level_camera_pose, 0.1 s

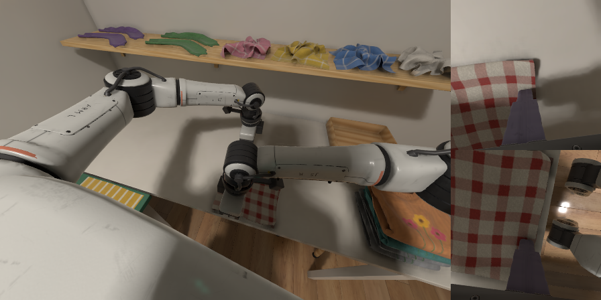R 22 486 172, -3 100 1, -29 0 -96, 0. L 100 485 421, 9 99 8, 29 -11 95, 0. Base. Head 24 49. Camera 1281, 0 76 65, 100 0 0
R506621293497600501471500404000 L525621355509599508529489595000 B500500500 E500500

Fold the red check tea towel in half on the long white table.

R504622294497600501471500404000 L524621356509599508529490595000
